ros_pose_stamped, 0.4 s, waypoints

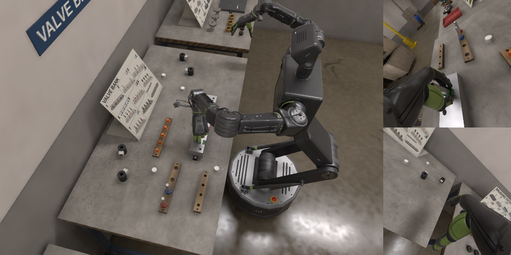R 335 -472 218, -1 0 -100, 100 0 -1, 96, tips 15 -12 123, 23 106 124, 6 106 125, -10 40 66, -21 39 60. L 453 252 75, 0 0 -100, 33 -94 0, 19, tips 15 -30 124, 24 -62 125, 6 -65 126, -10 -43 56, -22 -42 51. Base. Camera 281 1034 1212, 15 -59 -80, -97 -24 -1
right_pose: {position: {x: 0.3348, y: -0.4720, z: 0.2182}, orientation: {x: -0.707, y: -0.707, z: 0.005, w: 0.001}}
right_gripper: {position: 0.0960}
right_thumb: {thumb_x: 0.0151, thumb_y: -0.0123, thumb_z: 0.1230}
right_index: {index_x: 0.0232, index_y: 0.1055, index_z: 0.1243}
right_middle: {middle_x: 0.0061, middle_y: 0.1063, middle_z: 0.1253}
right_ring: {ring_x: -0.0101, ring_y: 0.0401, ring_z: 0.0663}
right_little: {little_x: -0.0213, little_y: 0.0392, little_z: 0.0600}
left_pose: {position: {x: 0.4527, y: 0.2524, z: 0.0753}, orientation: {x: 0.986, y: 0.168, z: 0.000, w: 0.001}}
left_gripper: {position: 0.0188}
left_thumb: {thumb_x: 0.0150, thumb_y: -0.0297, thumb_z: 0.1238}
left_index: {index_x: 0.0241, index_y: -0.0619, index_z: 0.1254}
left_middle: {middle_x: 0.0056, middle_y: -0.0651, middle_z: 0.1255}
left_ring: {ring_x: -0.0100, ring_y: -0.0432, ring_z: 0.0560}
left_little: {little_x: -0.0218, little_y: -0.0421, little_z: 0.0509}
base: {forward: 0.0000, left: 0.0000, turn_left: 0.000}

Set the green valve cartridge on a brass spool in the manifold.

right_pose: {position: {x: 0.3349, y: -0.4721, z: 0.2181}, orientation: {x: -0.707, y: -0.707, z: 0.005, w: 0.002}}
right_thumb: {thumb_x: 0.0149, thumb_y: -0.0120, thumb_z: 0.1231}
right_index: {index_x: 0.0226, index_y: 0.1056, index_z: 0.1243}
right_middle: {middle_x: 0.0054, middle_y: 0.1063, middle_z: 0.1253}
right_ring: {ring_x: -0.0101, ring_y: 0.0403, ring_z: 0.0662}
right_little: {little_x: -0.0211, little_y: 0.0393, little_z: 0.0600}
left_pose: {position: {x: 0.4525, y: 0.2540, z: 0.0749}, orientation: {x: 0.985, y: 0.172, z: 0.000, w: 0.000}}
left_gripper: {position: 0.0039}
left_thumb: {thumb_x: 0.0155, thumb_y: -0.0500, thumb_z: 0.1170}
left_index: {index_x: 0.0225, index_y: -0.0538, index_z: 0.1229}
left_middle: {middle_x: 0.0057, middle_y: -0.0522, middle_z: 0.1202}
left_ring: {ring_x: -0.0101, ring_y: -0.0435, ring_z: 0.0559}
left_little: {little_x: -0.0213, little_y: -0.0418, little_z: 0.0511}
base: {forward: 0.0000, left: 0.0001, turn_left: 0.000}
